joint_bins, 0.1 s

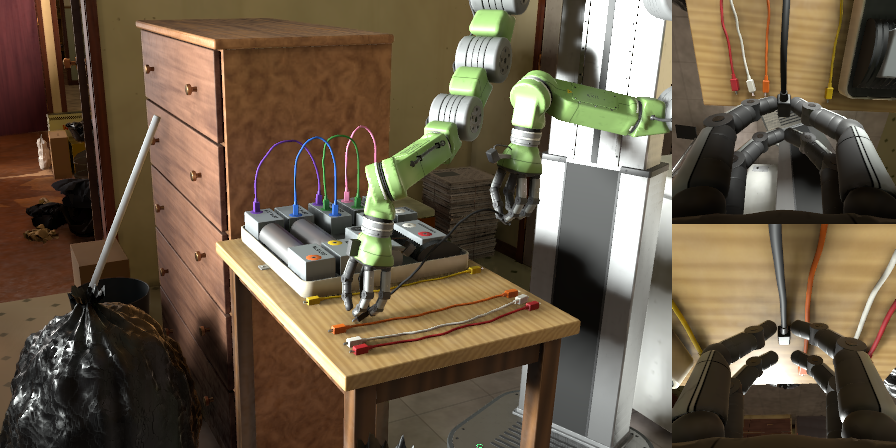R joints -10 26 11 45 19 -86 -34, 622 -128 30, 18 -6 -98, 35 94 0, 13, tips 19 -14 147, 18 15 146, -18 15 147, -18 -15 147. L joints -49 -58 81 80 35 -117 158, 286 -10 170, 13 -5 -99, -34 -94 0, 9, tips 18 12 146, 18 -13 146, -18 -6 144, -18 7 144. Torso joints 813. Base. Camera 1618 747 636, -69 -65 -31, -69 72 0

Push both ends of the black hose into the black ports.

128 128 128 128 128 128 128 6 128 128 128 128 128 128 128 128 128 128 128 128 128 128 128 128 128 128 128 0 128 128 128 128 128 128 128 128 128 128 128 128 128 128 128 128
